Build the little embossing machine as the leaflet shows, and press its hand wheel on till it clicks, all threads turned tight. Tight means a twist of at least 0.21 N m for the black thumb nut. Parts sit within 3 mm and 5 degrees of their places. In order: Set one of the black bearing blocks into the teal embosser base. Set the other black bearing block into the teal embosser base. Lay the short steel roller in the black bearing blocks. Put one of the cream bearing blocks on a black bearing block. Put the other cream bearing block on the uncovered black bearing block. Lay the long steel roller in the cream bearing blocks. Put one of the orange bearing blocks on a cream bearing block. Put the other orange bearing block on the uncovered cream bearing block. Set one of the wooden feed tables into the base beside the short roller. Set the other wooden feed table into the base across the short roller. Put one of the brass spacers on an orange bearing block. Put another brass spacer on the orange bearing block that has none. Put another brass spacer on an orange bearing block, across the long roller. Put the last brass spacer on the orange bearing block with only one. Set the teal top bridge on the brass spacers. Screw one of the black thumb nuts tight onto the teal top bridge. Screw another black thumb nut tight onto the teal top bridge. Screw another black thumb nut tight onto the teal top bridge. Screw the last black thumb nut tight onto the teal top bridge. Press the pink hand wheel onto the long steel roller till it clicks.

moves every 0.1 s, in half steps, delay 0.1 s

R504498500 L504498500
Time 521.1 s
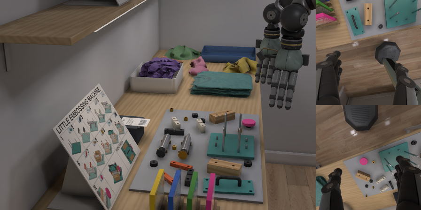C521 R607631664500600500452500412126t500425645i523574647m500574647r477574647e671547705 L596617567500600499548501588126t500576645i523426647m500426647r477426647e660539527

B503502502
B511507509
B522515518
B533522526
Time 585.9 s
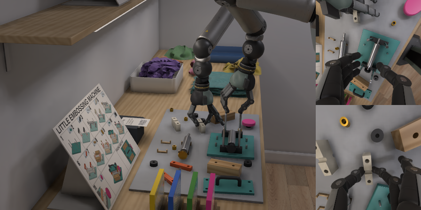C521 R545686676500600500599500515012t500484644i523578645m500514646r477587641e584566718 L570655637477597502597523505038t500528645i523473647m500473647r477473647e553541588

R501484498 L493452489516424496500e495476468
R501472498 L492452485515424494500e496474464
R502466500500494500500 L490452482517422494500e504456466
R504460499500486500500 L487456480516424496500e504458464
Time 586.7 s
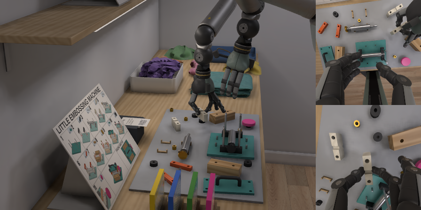C521 R545671675500600500594500534012t500484644i523577645m500514646r477587641e585555721 L564634631481598502529503596038t500528645i523473647m500473647r477473647e552529572

R544422467502442500500 L481476474514424497500e502484458
R551446457502444500500 L486482477514424497500e498502464
R565466444500442498500 L484486477513422495500e498504464
R575482435500442498500 L482488476513420495500e500500465
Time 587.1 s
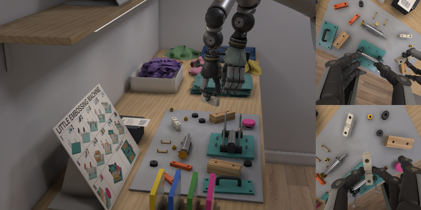C521 R554654668499600500571500570012t500484644i523577645m500514646r477587641e587541721 L560629625483599502471493596038t500528645i523473647m500473647r477473647e553524563

R576494437500442498500 L481488474512420497500e505486470
R565500446500444500500 L481488474512422497500e505490470
R553504455500458500500 L481488472511422495500e503500462
R541508466500478498500 L479492470509422496500e499510459
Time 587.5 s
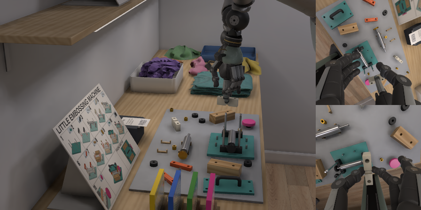C521 R569652655500600500534500594012t500484644i523577645m500514646r477587641e584538715 L556626620486599502422488562038t500528645i523473647m500473647r477473647e553523556

R529510475500488498500 L474492467510424498500e501512459
R523510482500492500500 L473494465510422498500e502512454
R514508490500496500500 L473496463509422496500e502514454
R507506496498496500500 L472498461509422496500e504510458
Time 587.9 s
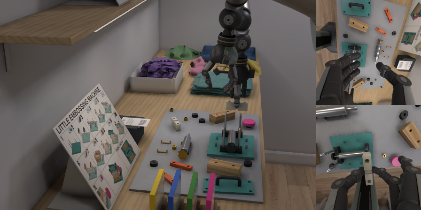C521 R576654649500600500522500598012t500484644i523577645m500514646r477587641e581539709 L550625613488599501401488506038t500528645i523473647m500473647r477473647e554525546

R504504499 L472498459508422498500e510494465
R504502499500500500500 L470498462508422498500e511496469
L474500467508422498500e507508468
L476504467507422496500e503516469
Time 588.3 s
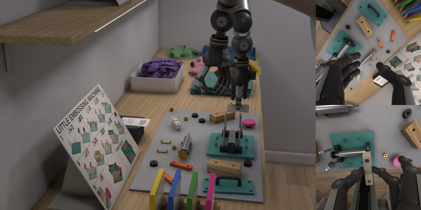C521 R576655649500600500520500598012t500484644i523577645m500514646r477587641e581540709 L544625604490600501414492449038t500528645i523473647m500473647r477473647e556525537

L478504468507424496500e502518473
L479504472506422499500e502518473
R502498501 L482506476506422499500e501518479
L482506476505422497500e501518479
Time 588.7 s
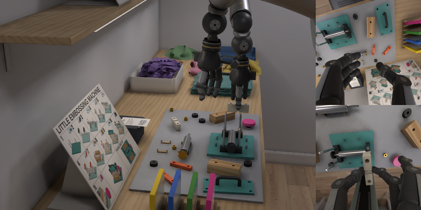C521 R576655648500600500520500598012t500484644i523577645m500514646r477587641e581540709 L538626597492600501457498410038t500528645i523473647m500473647r477473647e557528530

L482506477505422497500e500518484
L485508479506420499500e501514487
L487510478504422499500e503498495
L484512477503420497500e503500493
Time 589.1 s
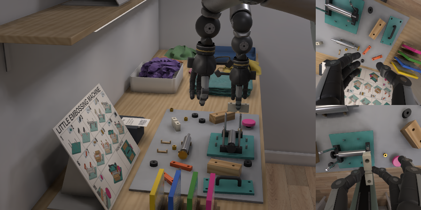C521 R576655649500600500521500598012t500484644i523577645m500514646r477587641e581540709 L534628592494600501516502401038t500528645i523473647m500473647r477473647e557531526

L479520474503422497500e500516490
L476530467503422497500e498530484
L476538467504422499500e497534486
L479540472502422500500
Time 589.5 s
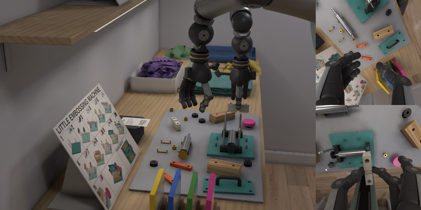C521 R577655649500600500521500598012t500484644i523577645m500514646r477587641e581540709 L529633586497600501569503427038t500528645i523473647m500473647r477473647e558534523

L487544480501422498500
L491544488501422498500
L494542493502430500500e493530504
L497536497502438500500
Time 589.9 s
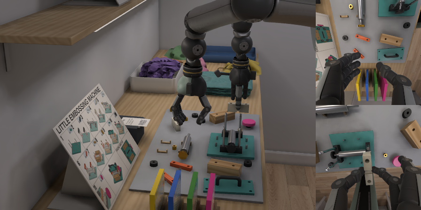C521 R576655648500600500521500598012t500484644i523577645m500514646r477587641e581540709 L525643580499600500598501479038t500528645i523473647m500473647r477473647e557542521

L501528498500452500500
L502518500500468500500
L503512503500480500500e497530497
L502508501500486500500e499542494
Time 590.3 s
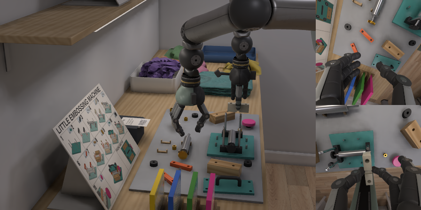C521 R576655648500600500521500598012t500484644i523577645m500514646r477587641e581540709 L524650580500600500599500516038t500528645i523473647m500473647r477473647e556547522

L504504499500492500500e499528496
L502500501e498508500
Le497502505
hold
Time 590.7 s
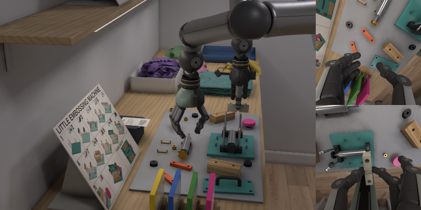C521 R576655648500600500521500598012t500484644i523577645m500514646r477587641e581540709 L524651579500600500597500523038t500528645i523473647m500473647r477473647e556552520

hold
hold
R502498501
R503498503 L503498503
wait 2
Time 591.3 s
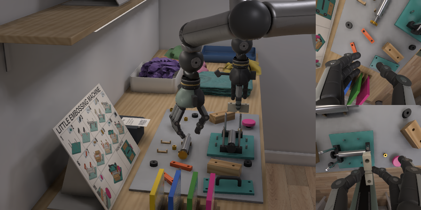C521 R576655649500600500521500598012t500484644i523577645m500514646r477587641e581540709 L524651580500600500597500522038t500528645i523473647m500473647r477473647e556552521

hold
R500500502
R499500502
R497502503
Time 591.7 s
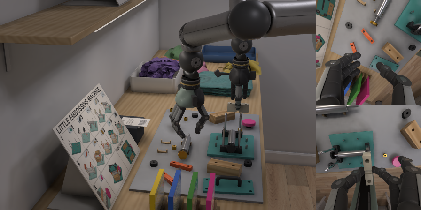C521 R576655649500600500520500598012t500484644i523577645m500514646r477587641e581540709 L524651580500600500597500522038t500528645i523473647m500473647r477473647e556552521

R495502503502500501500
R493502504
R493500504
R495502503
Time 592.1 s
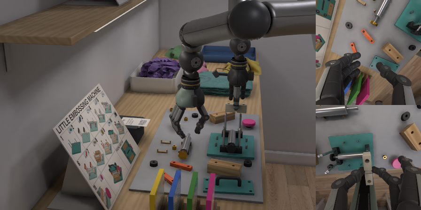C521 R574656649500600501520499598012t500484644i523577645m500514646r477587641e580540709 L524651580500600500597500522038t500528645i523473647m500473647r477473647e556552521

R493502504
R495502503
R497504503502500500500
R499506502
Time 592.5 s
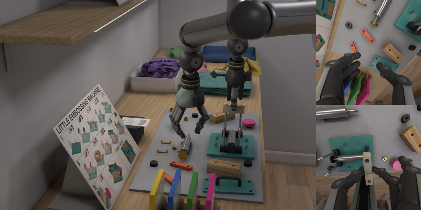C521 R572657650500600501520499598012t500484644i523577645m500514646r477587641e580541709 L524651580500600500597500522038t500528645i523473647m500473647r477473647e556552521

R502508500
R502508500
R502508501
R502508501
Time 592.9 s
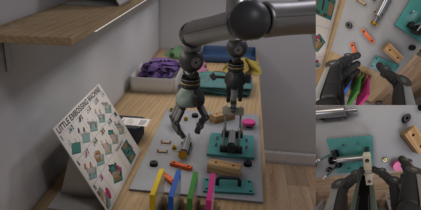C521 R572659650500600502521498598012t500484644i523577645m500514646r477587641e580542708 L524651580500600500597500522038t500528645i523473647m500473647r477473647e556552521

R502508501
R502504501
hold
hold
R502510501
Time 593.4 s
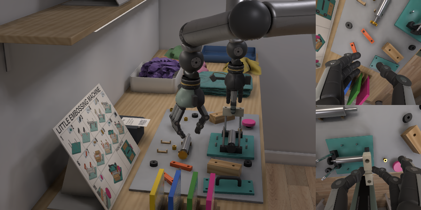C521 R572660650500600502520498598012t500484644i523577645m500514646r477587641e580543708 L524651580500600500597500522038t500528645i523473647m500473647r477473647e556552521

R502520501
R503536503
R503556503
R503564503
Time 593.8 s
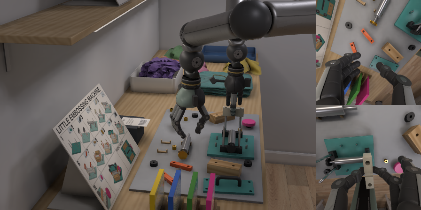C521 R572664650499600502520498598012t500485644i523577645m500514646r477587641e579545707 L525651580500600500597500522038t500528645i523473647m500473647r477473647e556552521

R503560503
R503538503m500485493
R502524501e499532504
R502516501e502528510
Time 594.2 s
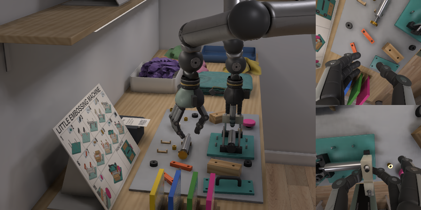C521 R572675650500600502520498598005t500487643i523577645m500509644r477587641e578554705 L524651580500600500598500522038t500528645i523473647m500473647r477473647e556552521

R502510501e504526509
R500504502
hold
hold
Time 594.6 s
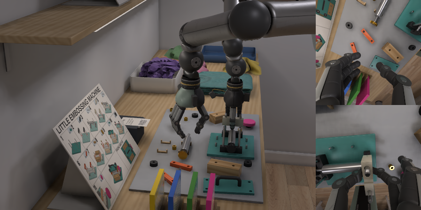C521 R572677650500600502520498598005t500487643i523577645m500509644r477587641e578559707 L524651580500600500597500522038t500528645i523473647m500473647r477473647e556552521

hold
Rt500506498m500492497
Rt500499500m500499500
Rm500501500
hold
Rt500499500m500501500
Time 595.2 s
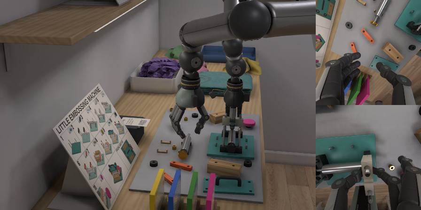C521 R572677650500600502521498598007t500485644i523577645m500510644r477587641e578559707 L524651580500600500597500522038t500528645i523473647m500473647r477473647e556553521

Rm500502500
Rt500495500i500502499m500507501r500501499
Rt500492501i500512494m500512502r500508494
Rt500491501i500517491m500515503r500509494
Ri500514492m500512502r500511492
Rt500494501i500513491m500504501r500509493
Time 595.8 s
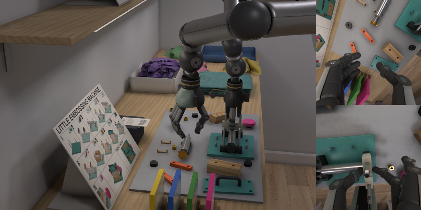C521 R572677650500600502521498598022t500479644i523587641m500519646r477592638e578559707 L524651580500600500598500522038t500528645i523473647m500473647r477473647e556553521

Ri500510492m500499500r500507494
Rt500496501
Ri500504496
Ri500502498
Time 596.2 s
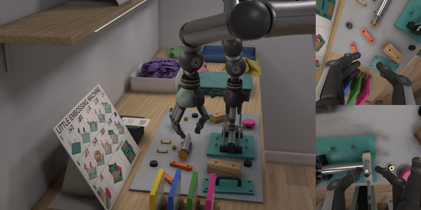C521 R572677650500600502521498598030t500475645i523600631m500523647r477601630e578559707 L524651580500600500598500522038t500528645i523473647m500473647r477473647e556553521

hold
R502492500t500499501
R502478500
R502454501t500502500
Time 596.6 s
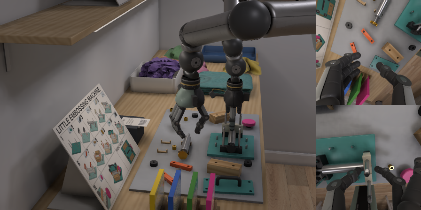C521 R572676650500600502521498598031t500474645i523602629m500522647r477602630e578559707 L524651580500600500597500522038t500528645i523473647m500473647r477473647e556553521

R504430501
R501428504500502500500t500498499m500504500
R496446507500504500500t500494499m500508500
R486464510500512500500t500490500m500511500
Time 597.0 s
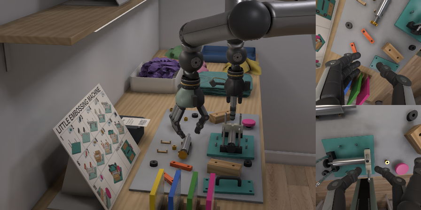C521 R572664650500600502521498598030t500474645i523602629m500523647r477602630e580550710 L524651580500600500597500522038t500528645i523473647m500473647r477473647e556553521

R479484515500528500500t500489500m500512500 L502498501
R464496523500546500500t500488500m500512500
R450500532500562502500t500487500m500512500
R441498539499572502500t500487500m500512500e511508520
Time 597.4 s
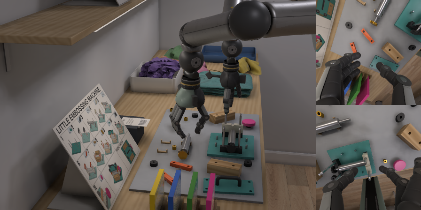C521 R566659653500600502541498591054t500464645i523602629m500536647r477602630e581548713 L524651580500600500597500522038t500528645i523473647m500473647r477473647e556553521

R439500539499576502500t500487500m500512500e508508515
R441500537500576502500t500487500m500512500
R443502536500578502500t500490500
R446504533499578502500
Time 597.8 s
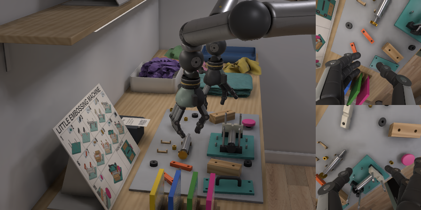C521 R553659662500600502583499555082t500450645i523602629m500550647r477602630e583550717 L524651580500600500597500522038t500528645i523473647m500473647r477473647e556552521

R448504533500578502500
R454506529500578502500
R457506527500576502500
R459506526500576502500
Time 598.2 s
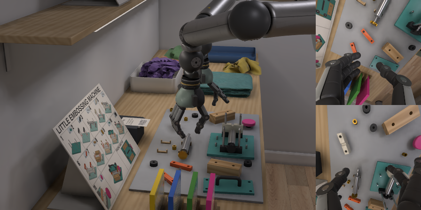C521 R541661669500600501600500498092t500444645i523602629m500554647r477602630e584555718 L524651580500600500598500522038t500528645i523473647m500473647r477473647e556553521

R462508523499576502500
R465512525499574502500
R463514525500564500500
R457522527500560500500
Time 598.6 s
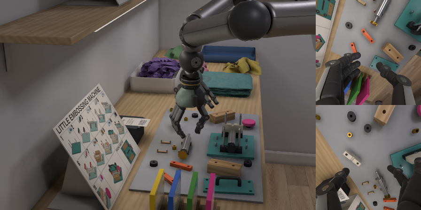C521 R532663674500600500583500444093t500444645i523602629m500554647r477602630e583561718 L524651580500600500597500522038t500528645i523473647m500473647r477473647e556553521

R448536531500564502500
R452544530500564502500
R468544520500556502500
R482538512500544502500
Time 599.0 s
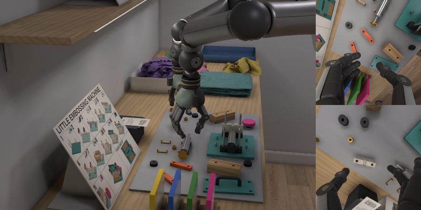C521 R521671680501600500547500412093t500444645i523602629m500554647r477602630e581568712 L524651580500600500597500522038t500528645i523473647m500473647r477473647e556553521

R496526507500530502500
R500516502500520502500
R502512501500514500500
R502506501500508500500
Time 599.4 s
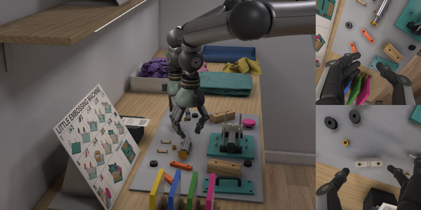C521 R519677682501600500525500403093t500444645i523602629m500554647r477602630e580574708 L524651580500600500598500522038t500528645i523473647m500473647r477473647e556553521

hold
hold
hold
hold
hold
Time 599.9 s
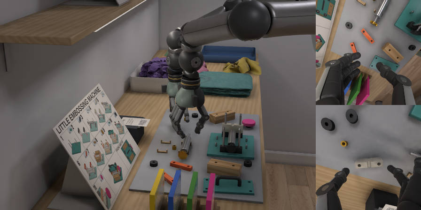C521 R519678682501600500520500402093t500444645i523602629m500554647r477602630e580575708 L524651580500600500597500522038t500528645i523473647m500473647r477473647e556553521

R504498499
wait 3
R506504499
R508512498e498502490
R506522499
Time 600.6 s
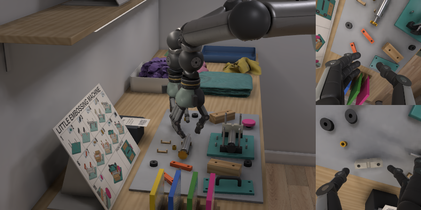C521 R519679682501600500520500402093t500444645i523602629m500554647r477602630e580575708 L524651580500600500597500522038t500528645i523473647m500473647r477473647e556553521

R504524499499498502500
R504524499
R502518501500500500500t500504500m500499500
R502512501t500507500m500495500
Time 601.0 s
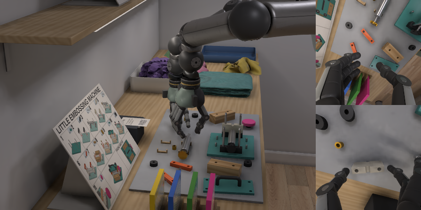C521 R519685681500600500521500402093t500444645i523602629m500554647r477602630e581577706 L524651580500600500597500522038t500528645i523473647m500473647r477473647e556553521

R504508501t500510500m500492500
Rt500510500m500490500
Rt500499500m500497500
Rt500503500i500497503m500490500r500497502
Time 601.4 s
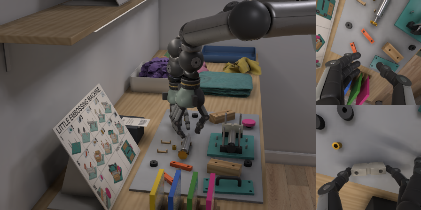C521 R519686681501600500520500402077t500452645i523602629m500547647r477602630e580578705 L524651580500600500597500522038t500528645i523473647m500473647r477473647e556553521

Rt500510500i500495504m500481499r500494505
Rt500514499i500494505m500478497r500494505
Rt500514499i500494505m500480498r500494505
R502496501t500519498i500494505m500476496r500494505
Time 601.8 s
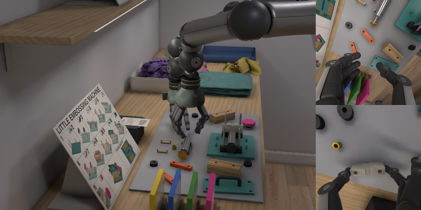C521 R519686681500600500520500402075t500451645i523597633m500544647r477597634e580578705 L524651580500600500597500522038t500528645i523473647m500473647r477473647e556553521

R502486501i500493505r500493505
R504472501i500493505r500493504
R504464501500496500500i500493504r500495503
R506458499500490500500i500493504m500475496r500494503
